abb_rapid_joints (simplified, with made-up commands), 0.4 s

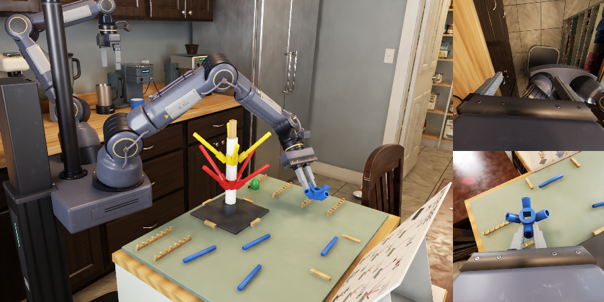R joints 21 47 -3 72 -67 64 -64, 506 -564 94, -15 -65 -75, -97 23 0, 19. L joints -33 -18 -6 99 -21 107 23, 251 250 407, 0 0 -100, 0 -100 0, 110. Torso joints 585. Base. Camera -404 -1168 580, 64 70 -33, 74 -67 2
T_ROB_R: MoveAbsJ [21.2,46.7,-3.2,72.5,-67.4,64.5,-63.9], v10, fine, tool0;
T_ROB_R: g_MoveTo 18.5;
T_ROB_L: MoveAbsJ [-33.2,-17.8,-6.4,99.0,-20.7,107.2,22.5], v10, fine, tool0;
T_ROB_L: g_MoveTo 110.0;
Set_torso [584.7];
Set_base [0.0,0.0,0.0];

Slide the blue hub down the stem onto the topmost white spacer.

T_ROB_R: MoveAbsJ [14.4,34.1,0.0,84.3,-67.6,70.4,-63.7], v300, fine, tool0;
T_ROB_R: g_MoveTo 0.0;
T_ROB_L: MoveAbsJ [-33.2,-17.8,-6.5,99.1,-20.7,107.1,22.5], v10, fine, tool0;
Set_base [-0.1,0.0,0.0];
